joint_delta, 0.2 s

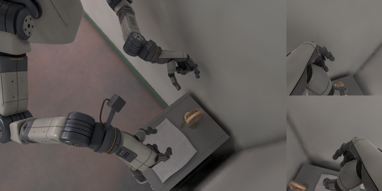R joints -15 49 33 117 52 -66 62, 440 -386 346, 46 45 -77, 69 -72 0, 30, tips 15 15 125, 16 77 125, 6 44 75, -10 40 66, -21 39 60. L joints 36 -5 -66 83 156 72 -50, 512 -155 267, 51 -61 -60, -78 -63 -2, 43, tips 15 -7 125, 15 -87 126, 6 -44 74, -10 -40 66, -22 -39 60. Torso joints 562. Camera 440 -467 855, -12 38 -92, 99 13 -7

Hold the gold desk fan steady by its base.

R501501501501501499500495t500501500i500499500m500500499r500500499l500499500 L517491500478528507499502t500502500i500499500m500500500r500500501l500500500
